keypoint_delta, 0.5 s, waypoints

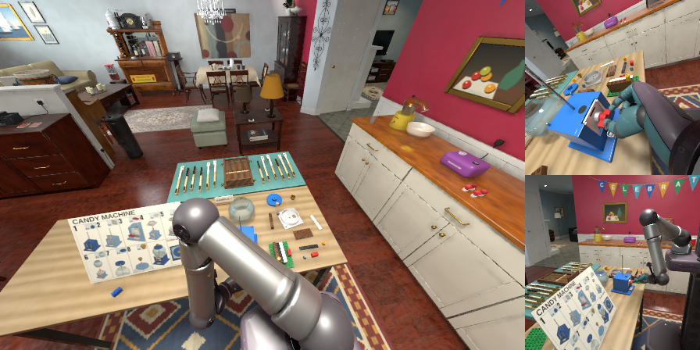R -82 759 316, -7 50 86, 100 1 8, 8, tips 15 30 124, 15 63 126, 6 44 74, -10 40 66, -21 39 60. Base. Camera 853, 0 66 75, 100 0 0

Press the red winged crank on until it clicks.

R500507508504501500495501499t499501500i500501500m500500500r500500500l500500500 B500500499
